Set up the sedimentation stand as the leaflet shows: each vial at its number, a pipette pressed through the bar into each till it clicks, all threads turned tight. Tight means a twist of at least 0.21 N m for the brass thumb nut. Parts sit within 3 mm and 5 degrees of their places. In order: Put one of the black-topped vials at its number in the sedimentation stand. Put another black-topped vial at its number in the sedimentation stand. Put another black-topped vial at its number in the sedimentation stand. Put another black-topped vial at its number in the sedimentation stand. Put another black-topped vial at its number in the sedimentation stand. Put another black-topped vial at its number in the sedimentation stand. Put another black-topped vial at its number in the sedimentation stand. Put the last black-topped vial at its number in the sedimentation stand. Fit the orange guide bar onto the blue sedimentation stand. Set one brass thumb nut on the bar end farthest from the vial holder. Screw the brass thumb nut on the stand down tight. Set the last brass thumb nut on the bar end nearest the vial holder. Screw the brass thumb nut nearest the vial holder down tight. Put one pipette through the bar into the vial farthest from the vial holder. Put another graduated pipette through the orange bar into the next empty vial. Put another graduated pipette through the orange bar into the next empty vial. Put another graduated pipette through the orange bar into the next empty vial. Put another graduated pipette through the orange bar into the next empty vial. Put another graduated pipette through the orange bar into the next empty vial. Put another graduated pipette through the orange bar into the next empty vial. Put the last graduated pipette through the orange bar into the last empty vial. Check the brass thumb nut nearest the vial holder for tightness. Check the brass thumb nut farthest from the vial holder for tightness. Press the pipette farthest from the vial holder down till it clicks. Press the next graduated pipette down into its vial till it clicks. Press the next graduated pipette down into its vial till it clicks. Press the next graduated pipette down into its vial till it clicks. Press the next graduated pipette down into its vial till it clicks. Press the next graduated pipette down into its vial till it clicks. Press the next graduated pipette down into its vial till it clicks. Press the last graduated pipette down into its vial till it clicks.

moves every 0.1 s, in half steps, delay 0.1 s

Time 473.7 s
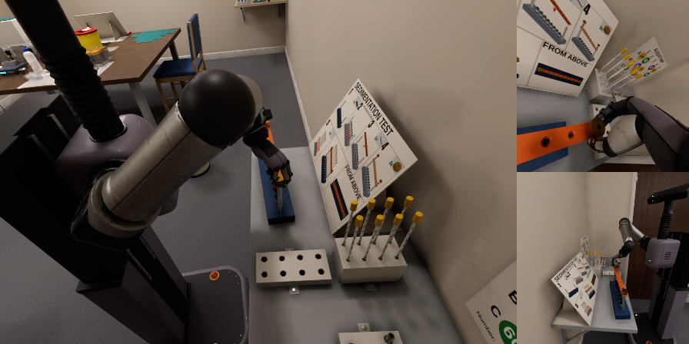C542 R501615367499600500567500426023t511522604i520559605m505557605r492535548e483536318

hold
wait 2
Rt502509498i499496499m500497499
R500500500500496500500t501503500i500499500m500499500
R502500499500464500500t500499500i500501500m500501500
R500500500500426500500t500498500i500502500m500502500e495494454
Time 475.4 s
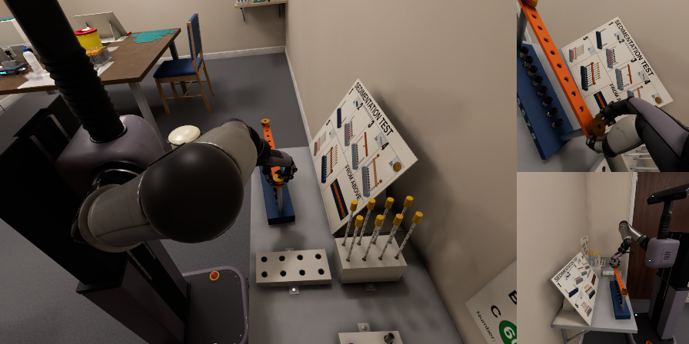C542 R501615367500600500592500539026t512521604i520561605m505559605r492534554e480541288

R497498503500544500500t501512497i499492498m500494498r500500498e510488539
R497498503500588500500r500500498
R498500504500622500500
R498498504499640498500r500500498e518472635
R498498501499646498500t502510498r500500498
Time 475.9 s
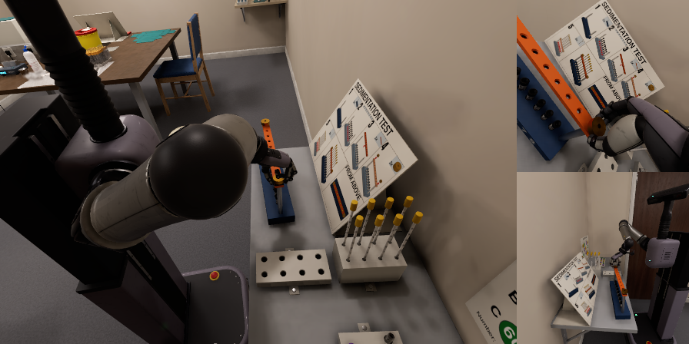C542 R501616367499600500600501501023t511523604i520559605m506558605r492534550e482537301

R498498501499648498500t503512497e514498620
R498498501499650498500i499494499r500501498
R498498501499642498500t502508498i500497499m500497499
R498498501499608498500t501503500i500499500m500499500r500500501
R499498498499560498500t500499500i500501500m500501500
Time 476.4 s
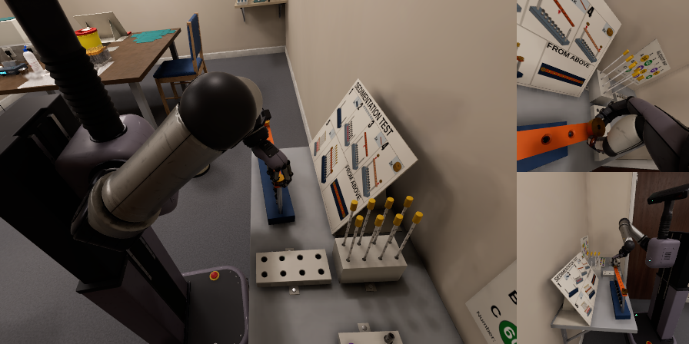C542 R501615367499600500559501419023t511522604i520559605m506557605r492535548e484537321

R499498498499492498500t500498500i500503500m500503500
R499500498500434500500t501497500i500504500m500504500
R500500500500394500500i500502500m500503500e490484443
R500500500500376500500i500499500m500501500
R498498501500368500500e494496405
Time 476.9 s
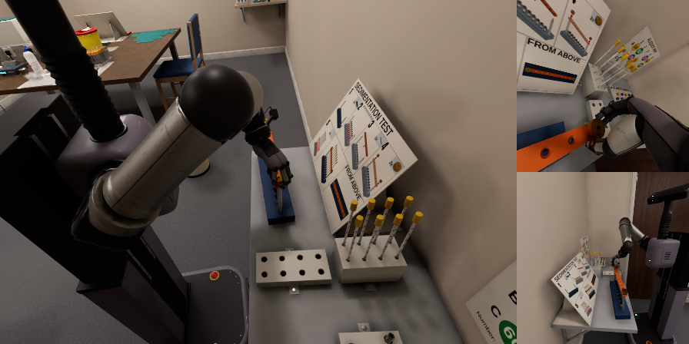C542 R501616367499600500566500424030t511518605i520562605m506561605r492534550e482536319

R498498501500366500500t500499500i500499500r500500501
R498498501500366500500t501499500m500501500r500499503
R497498500500372500500i500501500r500499504e488528379
R497498500499406498500r500500504
R497498500500442497500r500500503
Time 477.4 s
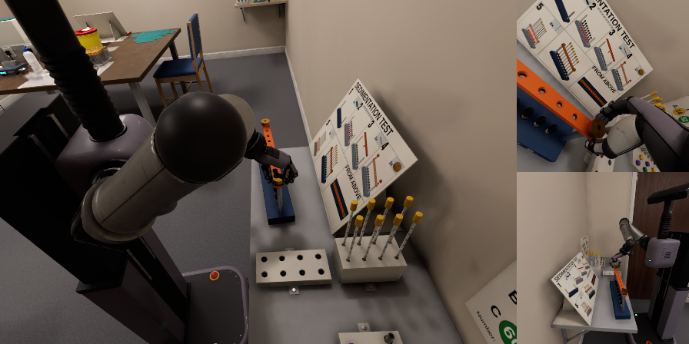C542 R501615367499600499600501508031t512517605i520561605m506561605r492533553e481537296

hold
R498500504
hold
hold
R500500503500508500500
